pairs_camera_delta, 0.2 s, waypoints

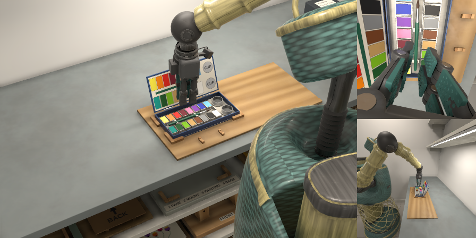R 23 -68 1572, 0 76 65, 26 63 -74, 18. Camera 1827, -1 -77 -64

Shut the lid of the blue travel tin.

position x=+0 y=-15 z=-12 rotation rx=+0.0 ry=+7.3 rz=+6.1 grip=+30
